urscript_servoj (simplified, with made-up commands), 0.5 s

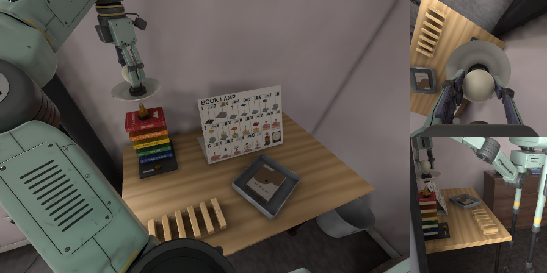R joints -39 123 82 61 -117 -112 -149, 780 23 410, -1 -1 -100, 88 48 -1, 55. Torso joints 608. Base. Head -20 44. Camera 234 -27 621, 68 -24 -70, -33 -94 0
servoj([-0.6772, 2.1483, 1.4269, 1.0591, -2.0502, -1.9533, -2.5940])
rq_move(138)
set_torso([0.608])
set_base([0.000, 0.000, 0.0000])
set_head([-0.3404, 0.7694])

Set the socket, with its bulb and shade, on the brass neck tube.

servoj([-0.6812, 2.1246, 1.4489, 1.0791, -2.0282, -1.9227, -2.6457])
rq_move(150)
set_torso([0.609])
set_head([-0.3403, 0.7683])
